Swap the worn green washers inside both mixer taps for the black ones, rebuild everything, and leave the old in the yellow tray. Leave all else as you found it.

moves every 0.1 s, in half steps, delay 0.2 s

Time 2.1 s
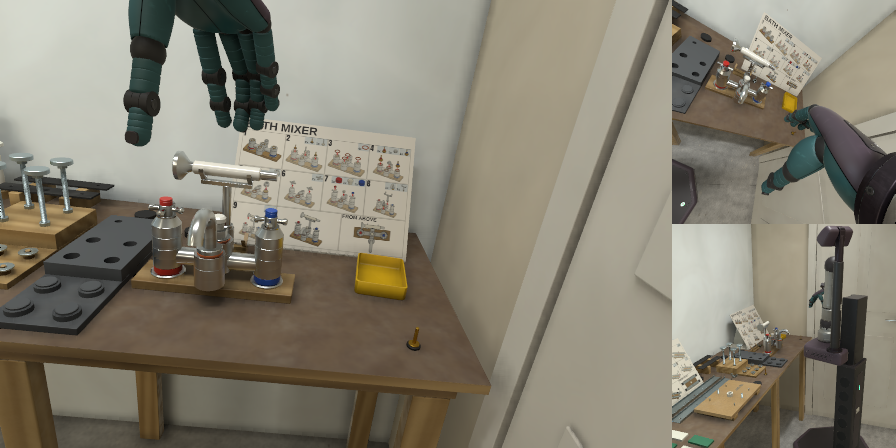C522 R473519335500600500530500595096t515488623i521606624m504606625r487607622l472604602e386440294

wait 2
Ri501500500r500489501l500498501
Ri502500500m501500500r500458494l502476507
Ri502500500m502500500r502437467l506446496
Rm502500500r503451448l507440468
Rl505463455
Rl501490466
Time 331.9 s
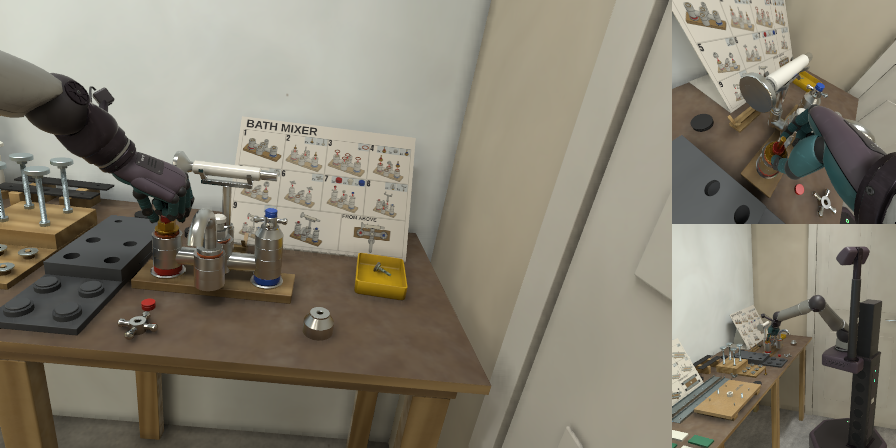C522 R436573415500593536600497508015t515525624i515568625m506543572r490540564l478539557e372504316

R491504501498632499500t499500500l500500502
R493504502498630499500
R495504502497620501500m500501501
R499504502497602501500
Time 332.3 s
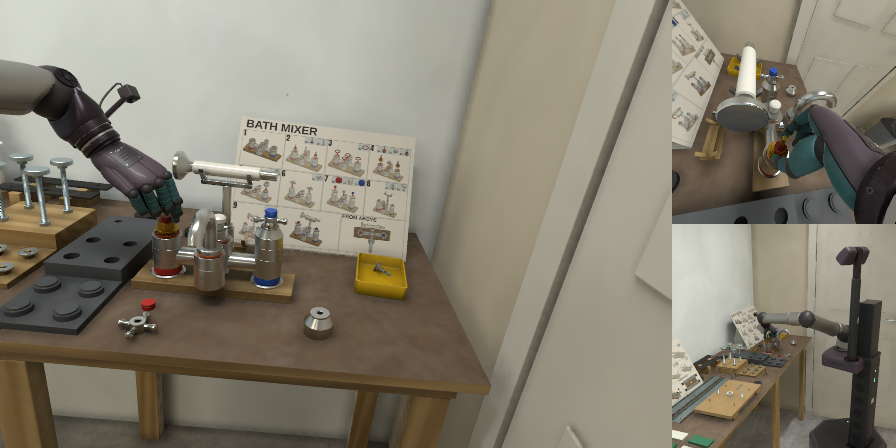C522 R435573416524593528581497442015t515526624i515569625m506543574r490540565l478539559e375521333

R503504499497568503500
hold
hold
hold
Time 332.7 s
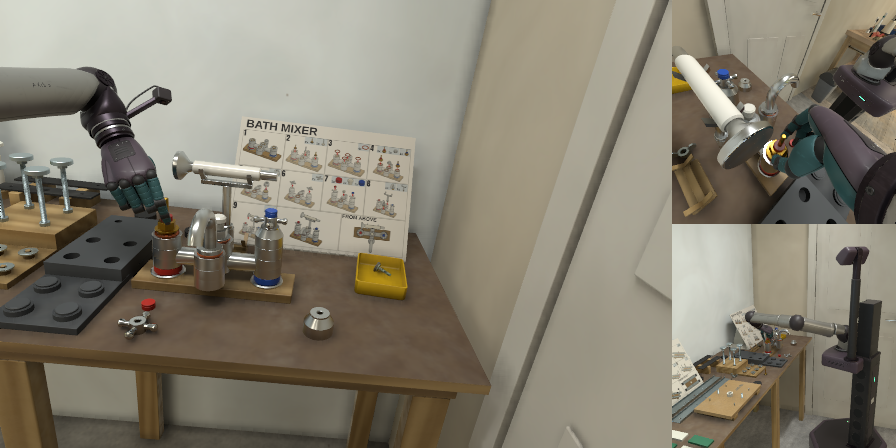C522 R434573416535593513542496409016t515526624i515569625m506544574r490540566l478539560e387527347

R503500497499502502500
hold
hold
Rt500505500i500496500
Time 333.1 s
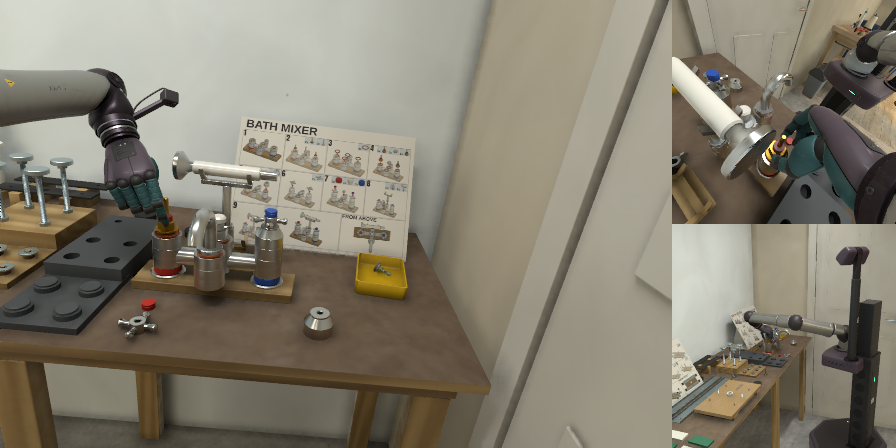C522 R435573415535593511538496408016t515526624i515569625m506544574r490540566l478539560e388527348

hold
Ri500496500
Rt500499500i500496500
Ri500496500
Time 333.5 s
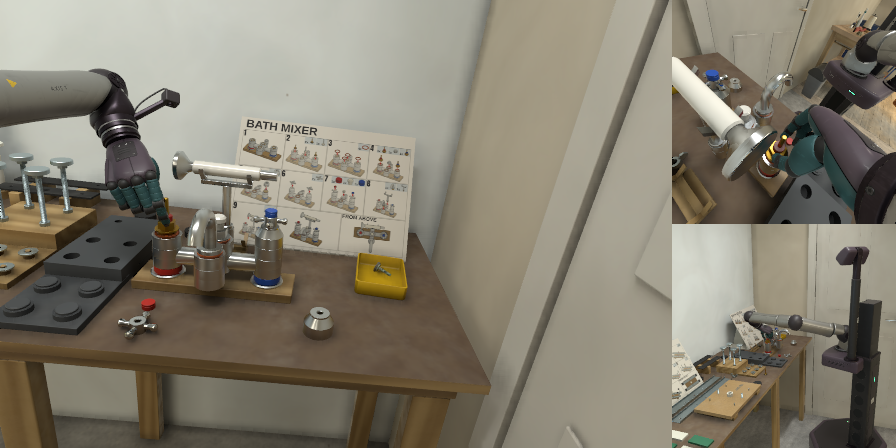C522 R435574415535593510538496408011t515529624i515566625m506544574r490540566l478539560e389527348

Ri500496500
Ri500496500
Ri500495500
Rt501505499i501496499
Rt501511498i502491497m500500497r500500498l501500498
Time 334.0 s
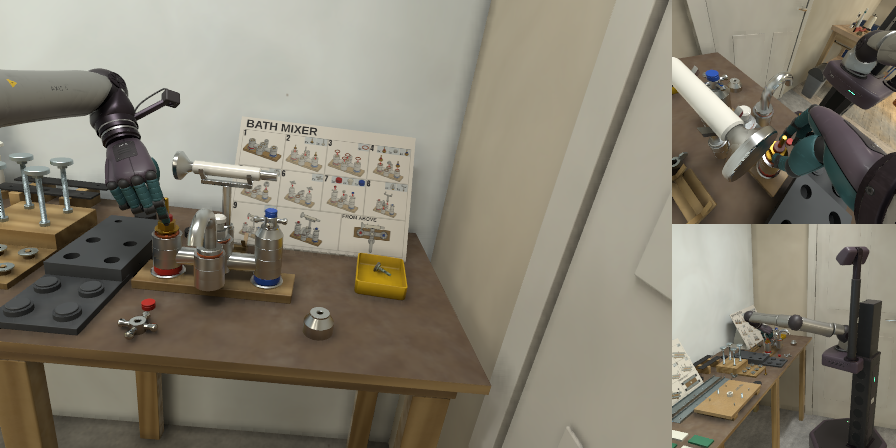C522 R435573415535593510538496408010t515528624i515561626m506544574r490540566l478539560e389527348

Rt501516495i502486494r500500497
Rt501516495i502484494m500500497l501501497
R501498498500496500500t501509497i502489496m500500497r500500497
R501498496500476500500t501504499i501494498m500500497r500500497l500500498
R504498495500452500500i501493498m500500497r500500497l500500498
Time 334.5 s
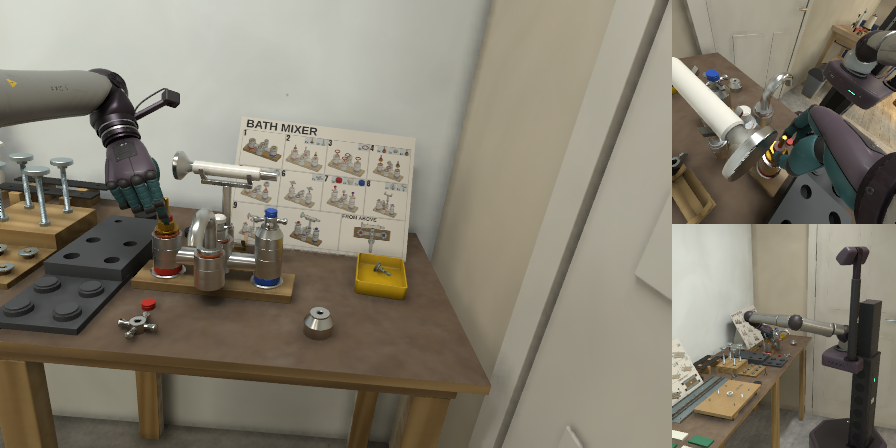C522 R435573415535593510538496408006t515531624i515561625m506544571r490540563l479540557e389527348

R505498493500422500500t500505499i501492498m500500497r500500497l500500498
R507498492500400500500t500507498i502490497m500500497l500501498
R510498491500386500500t500509497i502488496m500500497r500501497l500501498e414438378
R512498491501380498500t500511497i502487495m500500497l500501498
